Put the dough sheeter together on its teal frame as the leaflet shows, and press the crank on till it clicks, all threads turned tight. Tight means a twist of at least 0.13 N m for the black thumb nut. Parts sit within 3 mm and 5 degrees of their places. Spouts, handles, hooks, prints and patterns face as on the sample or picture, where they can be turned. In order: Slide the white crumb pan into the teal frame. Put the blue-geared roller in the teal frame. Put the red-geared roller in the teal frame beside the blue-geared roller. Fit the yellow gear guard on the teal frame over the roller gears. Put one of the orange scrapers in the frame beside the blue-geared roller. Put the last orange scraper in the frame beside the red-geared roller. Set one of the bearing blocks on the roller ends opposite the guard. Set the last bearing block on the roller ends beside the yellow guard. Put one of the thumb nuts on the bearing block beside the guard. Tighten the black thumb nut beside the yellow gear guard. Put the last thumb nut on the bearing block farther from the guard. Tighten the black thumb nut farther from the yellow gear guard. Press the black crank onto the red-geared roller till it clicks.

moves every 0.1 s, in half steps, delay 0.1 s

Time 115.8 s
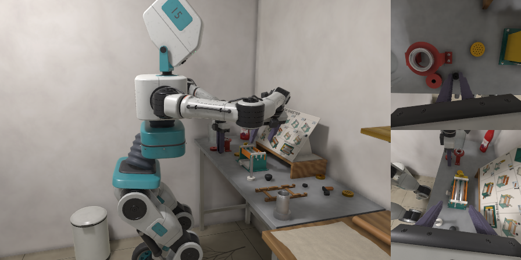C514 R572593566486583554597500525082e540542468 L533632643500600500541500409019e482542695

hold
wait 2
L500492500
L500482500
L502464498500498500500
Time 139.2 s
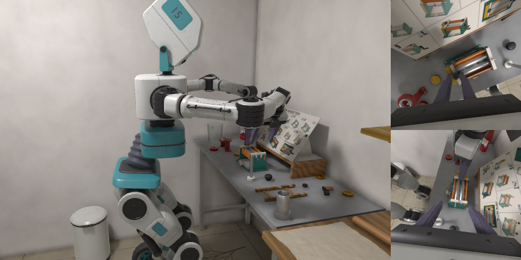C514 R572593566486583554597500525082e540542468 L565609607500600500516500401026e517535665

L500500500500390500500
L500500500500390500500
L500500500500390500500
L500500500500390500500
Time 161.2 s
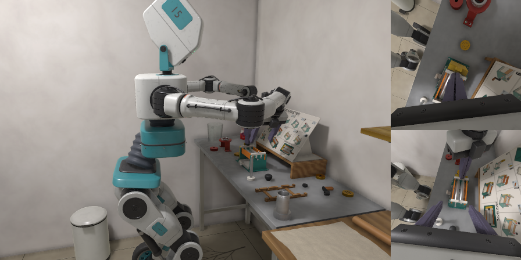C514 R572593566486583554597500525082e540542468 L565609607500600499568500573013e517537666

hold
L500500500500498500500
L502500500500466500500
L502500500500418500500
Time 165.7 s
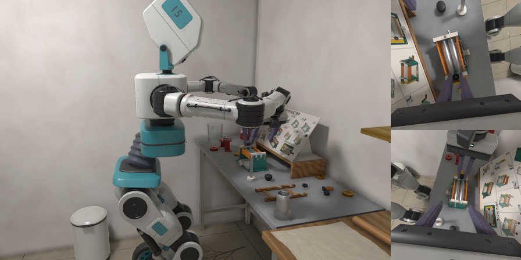C514 R572593566486583554597500525082e540542468 L565609607500600499401500486019e517538666

hold
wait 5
L500498500
L500478502502506500500
L500456502
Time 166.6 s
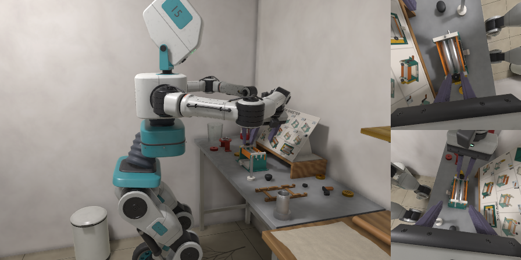C514 R572593566486583554597500525082e540542468 L565609607500600499401500486026e517538666

L500448500
L500452500
L502472502
L500490500
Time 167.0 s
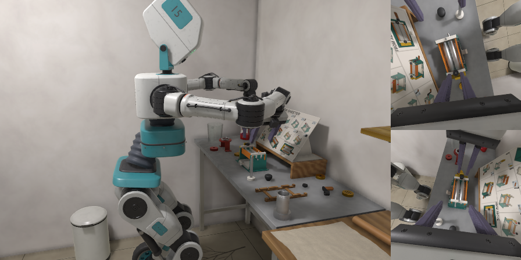C514 R572593566486583554597500525082e540542468 L565599607500600499401500488026e517533666

hold
hold
B500500501
B503500510
B507500526
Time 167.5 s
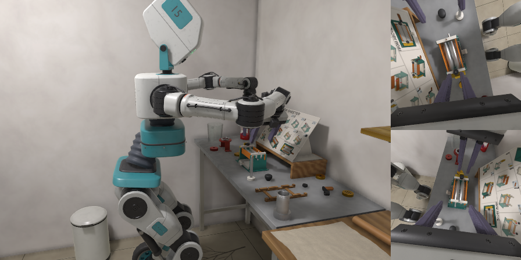C514 R572593567486583554597500525082e541542469 L565598608500600500401500488026e517533666

L502502504 B512500543
R500502504 B515501555
B517501562
R500500502 B517501563
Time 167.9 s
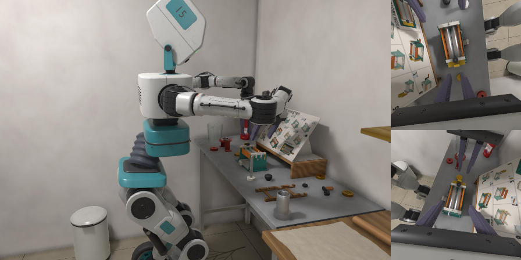C514 R575593585479583551592500539082e560542486 L563598625500600500403500474026e505533677

L498500500 B516501557
B513501544
B508500528
B503500511
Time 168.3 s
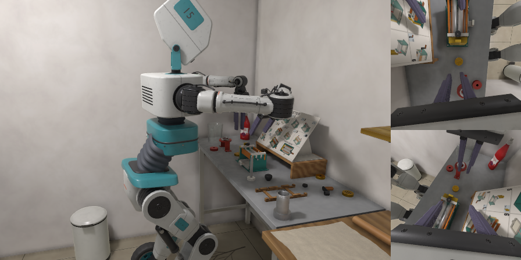C514 R576593605471583547586500552082e574542501 L558598643500600499408500460026e495533684

R500500496 L502498496
hold
hold
hold
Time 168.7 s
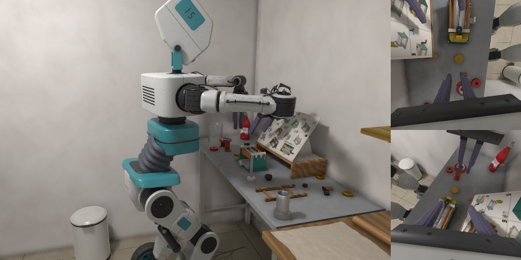C514 R576593607470583547585500553082e575542503 L558598644500600499409500459026e494533685

R502500486498500498461 L500500500
R505502468494500496500
R510502442490500494500
R515504420488500492500
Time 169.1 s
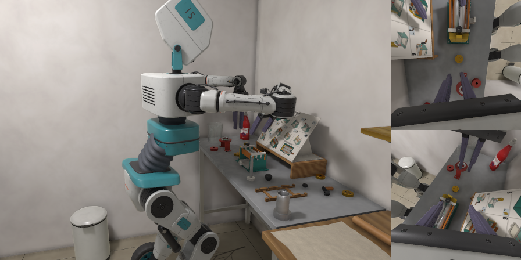C514 R577593604472584545585500553070e575541501 L558598644500600500409500459026e494533685

R517504403484498491500
R518504397482498489500
R522506399482498489500
R526510401482498489500
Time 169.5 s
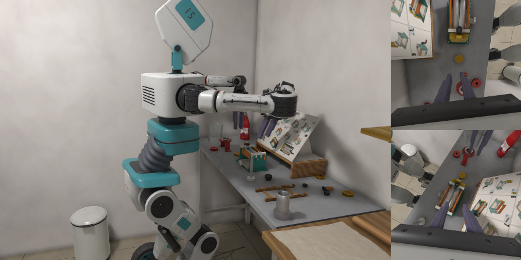C514 R580594584478591536584499554043e571539488 L558598644500600500409500459026e494533685

R533514403482500489500
R539518407482500489500e479490463
R545522414482498489500e483494469
R551526418482498489500e485498475
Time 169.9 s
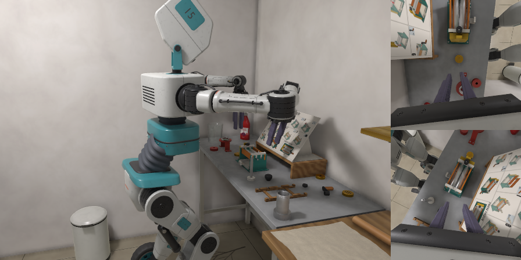C514 R587597563485596524584499554043e566537478 L558598644500600500409500459026e494533685

R559532420482498489500e491498486
R565532422482500489500e494502490
R567534424482500489500
R565536426484498489500
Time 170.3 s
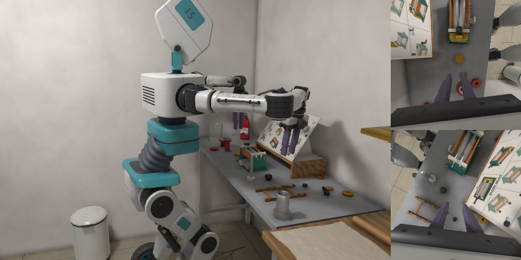C514 R599603545493599512583500555043e564537474 L558598644500600500409500459026e494533685

R556538438486498492500
R544538452488500492500
R527538473
R510538488496500498500
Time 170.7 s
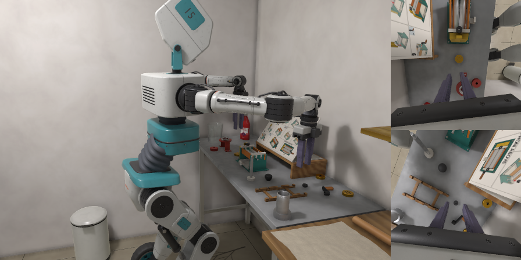C514 R611612531499600501583500556043e563539473 L558598644500600500409500459026e494533685

R502528498
R500518500
R500508500
hold
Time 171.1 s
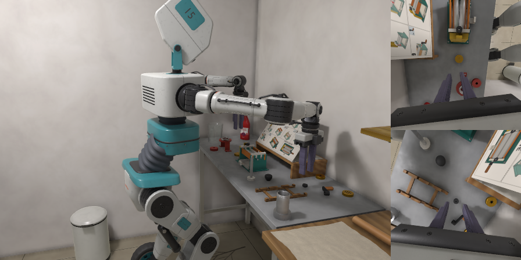C514 R613618529500600500583501556043e564541474 L558598644500600500409500459026e494533685

hold
R500510500
R502522500
R502534500
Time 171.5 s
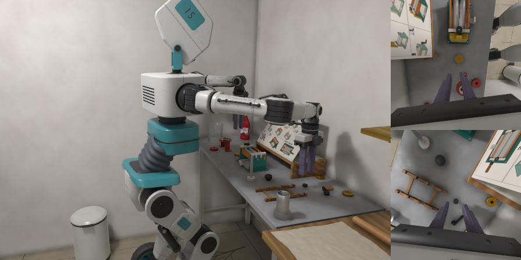C514 R613619529500600500583500556043e564541474 L558598644500600500409500459026e494533685

R500542500502500498500
R500542500
R500536500
R500530502
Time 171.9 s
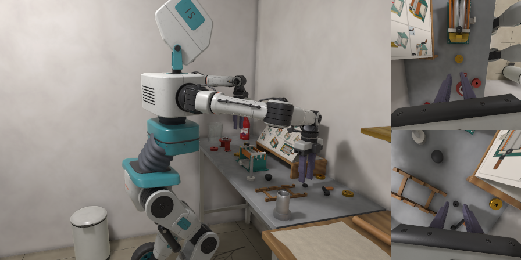C514 R613627529500600500583500556043e564544474 L558598644500600500409500459026e494533685

R500524500
R502516500
R500510500
hold
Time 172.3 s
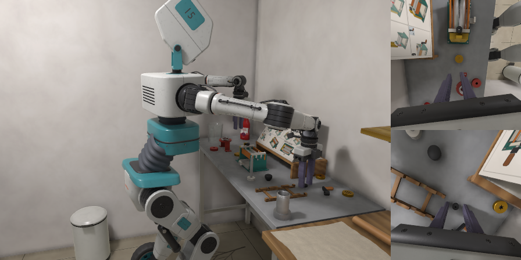C514 R613633529500600501583499556043e564546475 L558598644500600500409500459026e494533685

hold
R500498500500500500460
R500500500500502500460
R500500500500500500460
hold
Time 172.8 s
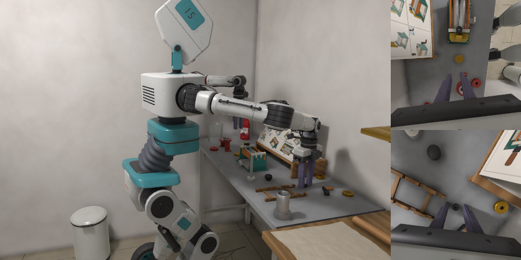C514 R613633529500600501583499556043e564546475 L558598644500600500409500459026e494533685

R500500500500500500474
hold
hold
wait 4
R500486500
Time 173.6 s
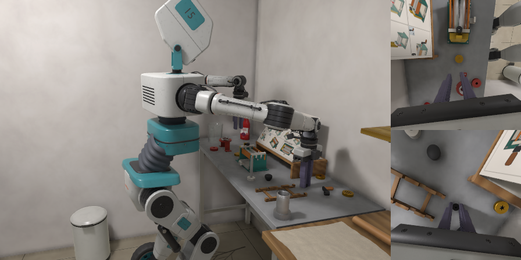C514 R613633529500600500583499556020e564546475 L558598644500600500409500459026e494533685

R500468500e498482494
R500442500
R498422502500498502500
R490416508500488502500
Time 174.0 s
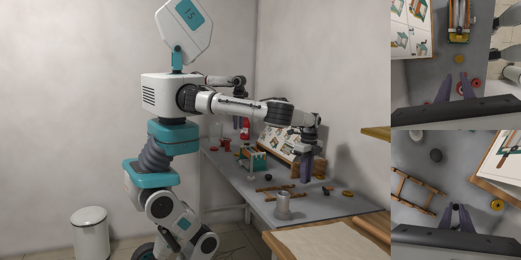C514 R613626529501600501583499556020e564543474 L558598644500600500409500459026e494533685

R481422515498474500500
R467434529498452500500
R450446542500434500500
R440458554500418500500
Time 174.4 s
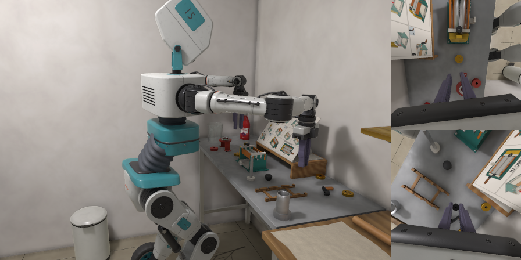C514 R609609533501600500570499572020e563538473 L558598644500600500409500459026e494533685

R434468560498408502500e511484518
R434474566498402502500
R436480566500402502500
R440488566500402502500
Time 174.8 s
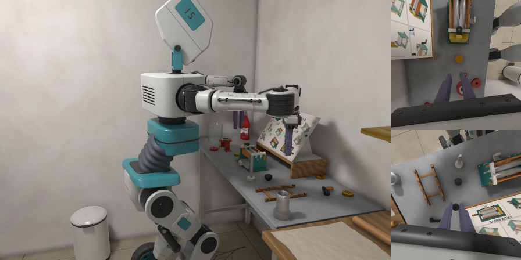C514 R595601546501600500509500600020e566535477 L558598644500600500409500459026e494533685

R446492568500402502500
R449500570500402500500
R453504572500402500500e524496561
R455508572500404500500e522494563
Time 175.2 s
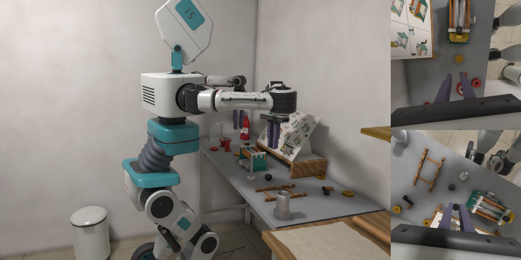C514 R582600563500600500432501573020e572535491 L558598644500600500409500459026e494532685

R458510569502408500500
R468520553502428500500
R479526535500452500500
R489526518500476502500
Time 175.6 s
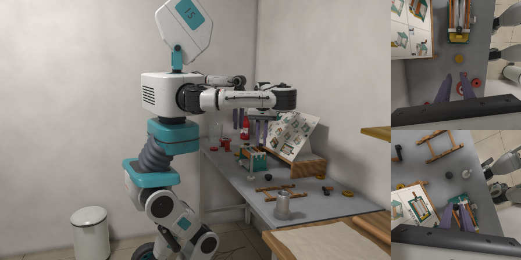C514 R574603576501600500402501521020e575536502 L558598644500600500409500459026e494532685

R498520504
hold
R500504500
hold
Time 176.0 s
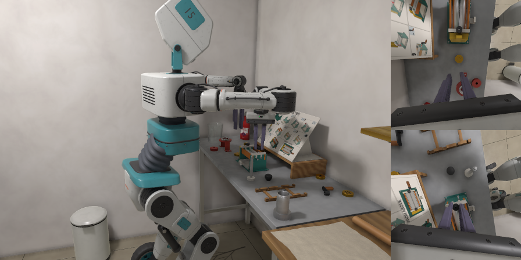C514 R573607577500600500401500514020e575538502 L558598644500600500409500459026e494532685

R500500500
hold
R500502498500500498500
R500504498
R500508498
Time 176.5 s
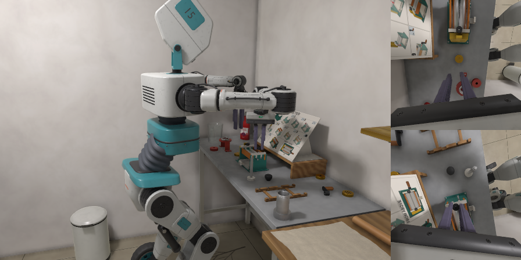C514 R573607577501600500401501515020e575538502 L558598644500600500409500459026e494532685

R500510500
R500512500
R500512500
R500508500
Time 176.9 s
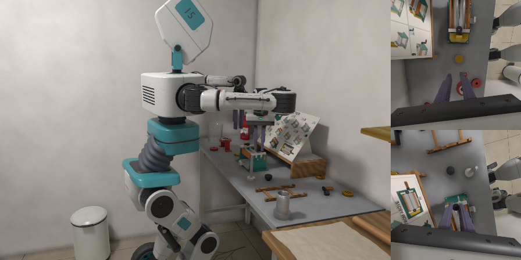C514 R573609577501600500401501515020e575539502 L558598644500600500409500459026e494532685

hold
R500502500
hold
hold
R500502500500526500500
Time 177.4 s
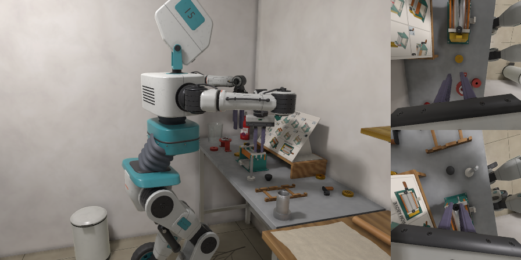C514 R573610577501600500401501515020e575539502 L558598644500600500409500459026e494532685

R500502500500568500500
R500502500500596500500
R500502500500604500500e502494500
R500502500500604500500
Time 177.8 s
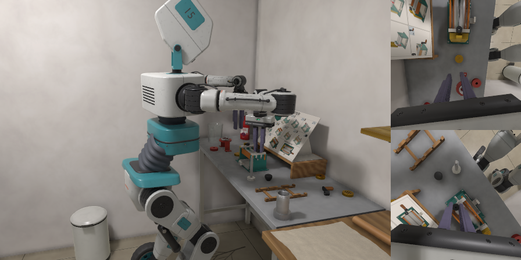C514 R573610577500600500429500570020e575539502 L558598644500600500409500459026e494533685

R500502500500604500500
R500502500502604500500
R500502500500604500500
R500502498500604500500
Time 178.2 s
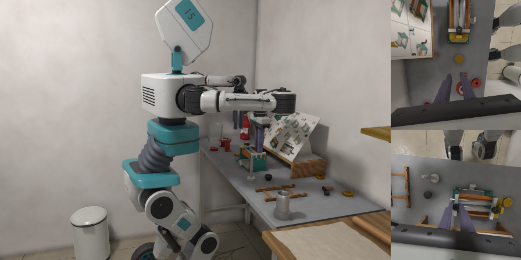C514 R573610577500600500489500599020e575539502 L558598644500600500409500459026e494533685

R500502498502604498500
R500502498500604498500
R500500498500604500500
R500500498502604500500e500496500
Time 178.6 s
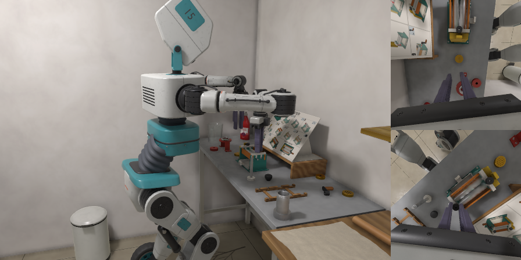C514 R573610577500600500563500578020e575540502 L558598644500600500409500459026e494533685

R500500498502604498500
R500500498500602498500
R500500498500602500500
R500500498500604498500
